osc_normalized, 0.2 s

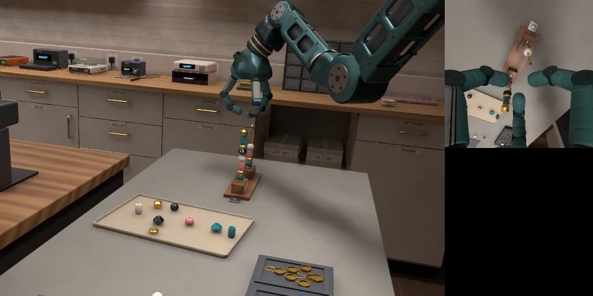R 387 -416 1049, 0 -1 -100, -97 25 0, 28, tips 0 -23 136, 19 11 136, -19 11 136. Camera 377 664 1265, 6 -96 -27, -99 -8 6

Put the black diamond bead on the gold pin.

[0.126, 0.238, 0.010, -0.006, -0.006, 0.048, 0.62, 0.000, 0.000, 0.000, 0.000, 0.000, 0.000, 0.000, 0.000, 0.000]
